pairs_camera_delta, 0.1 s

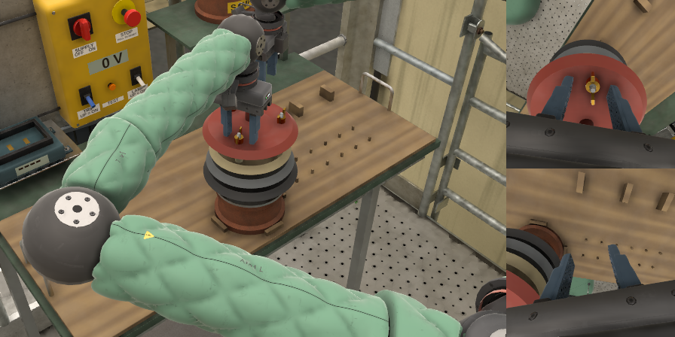R 31 -216 1441, -1 75 66, 45 -59 68, 46. L -25 -70 1232, -1 75 66, -90 -29 32, 46. Base. Camera 1043, 1 -75 -66

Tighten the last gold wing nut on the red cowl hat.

R: position x=+0 y=+0 z=+0 rotation rx=-0.1 ry=+0.0 rz=+0.0 | L: position x=-3 y=+3 z=-1 | base forward=+0 left=+0 turn_left=+0.0
